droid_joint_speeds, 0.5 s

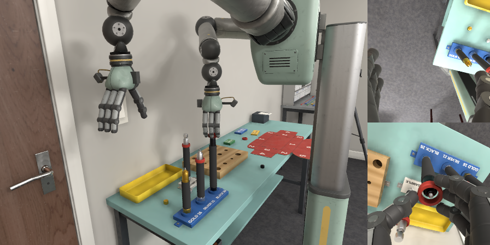R joints 99 -5 -110 119 -65 -3 106, 290 75 239, -2 5 -100, -27 96 5, 31, tips 0 -23 145, 23 16 145, 0 26 147, -23 17 145. L joints 147 73 -144 121 -83 12 -138, 407 420 367, 0 0 -100, 0 -100 0, 126, tips 0 76 145, 23 -74 147, 0 -74 147, -23 -74 147. Torso joints 938. Base. Camera -50 914 524, 47 -84 -26, -88 -48 -4

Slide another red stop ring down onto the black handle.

[0.00, -0.02, -0.05, -0.02, 0.05, -0.02, -0.01, 0.87, 0.000, 0.000, 0.000, 0.000, 0.000, 0.000, 0.000, 0.000, 0.000, 0.000, 0.000, 0.000, 0.00, 0.00, 0.00, 0.00, 0.00, 0.00, 0.00, 0.00, 0.000, 0.000, 0.000, 0.000, 0.000, 0.000, 0.000, 0.000, 0.000, 0.000, 0.000, 0.000, 0.001, 0.000, 0.000, 0.000]
